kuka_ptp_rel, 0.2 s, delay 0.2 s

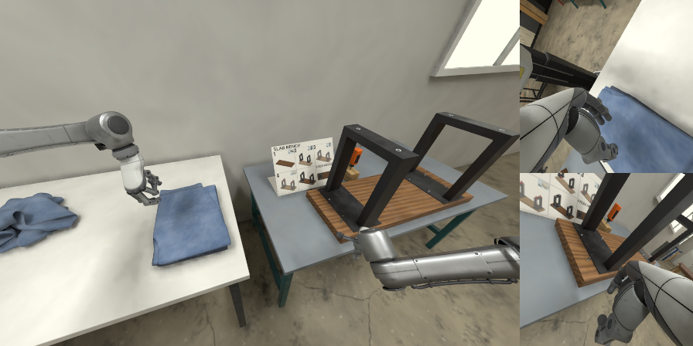R joints 51 77 -101 130 13 -79 131, 481 -391 781, 1 -5 -100, 77 -63 3, 26, tips 15 21 123, 17 80 124, 7 47 80, -11 44 71. L joints 85 77 -93 85 -58 81 16, 595 343 1005, 43 -24 -87, 90 9 42, 43, tips 14 -21 134, 26 -79 135, 6 -82 135, -11 -44 71. Torso joints 710. Base. Head -2 37. Camera 141 -3 1422, 79 -3 -61, -4 -100 0

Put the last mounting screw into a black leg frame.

R: PTP_REL {A1 1.93, A2 -3.28, A3 2.96, A4 -4.44, A5 7.58, A6 -4.16, A7 2.72}
R: GRIP(13.8)
R: SET_thumb({thumb_x 0.2, thumb_y 2.0, thumb_z -0.1})
R: SET_index({index_x 0.4, index_y -3.1, index_z 0.0})
L: PTP_REL {A1 1.91, A2 -2.41, A3 -0.44, A4 2.97, A5 -2.16, A6 -3.47, A7 3.61}
L: GRIP(22.6)
L: SET_thumb({thumb_x -0.1, thumb_y 1.6, thumb_z 0.1})
L: SET_index({index_x 0.0, index_y 0.0, index_z 0.1})
L: SET_middle({middle_x 0.0, middle_y 1.1, middle_z 0.1})
